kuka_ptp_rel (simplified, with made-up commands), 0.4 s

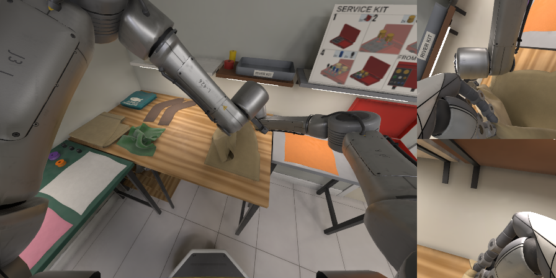R joints 71 44 -93 69 2 -32 136, 899 -185 131, 50 34 -80, 85 -34 39, 0, tips 17 39 133, 25 50 134, 7 50 134, -11 51 132. L joints 124 22 -115 113 59 -56 88, 594 -115 234, 25 34 -91, -80 60 0, 0, tips 19 -52 133, 28 -64 135, 5 -60 136, -11 -57 132. Torso joints 692. Base. Head 0 45. Camera 139 -2 613, 70 0 -71, 0 -100 0

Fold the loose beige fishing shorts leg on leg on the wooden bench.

R: PTP_REL {A1 -4.56, A2 2.46, A3 4.36, A4 -0.91, A5 -3.56, A6 6.41, A7 2.09}
L: PTP_REL {A1 -1.13, A2 -9.67, A3 -0.12, A4 -4.75, A5 0.43, A6 -4.81, A7 2.39}
